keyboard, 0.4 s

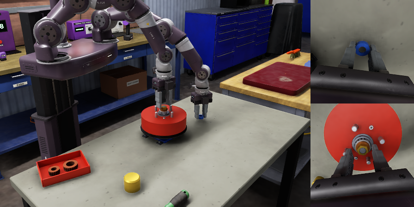R 34 514 1189, -1 100 0, 81 1 59, 44. L 223 636 1321, 0 100 -1, 95 0 32, 32. Base. Camera 668, 0 40 92, 100 1 0

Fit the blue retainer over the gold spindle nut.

R> a16 r18 s51 L> a45 r72 s30 e1 x32
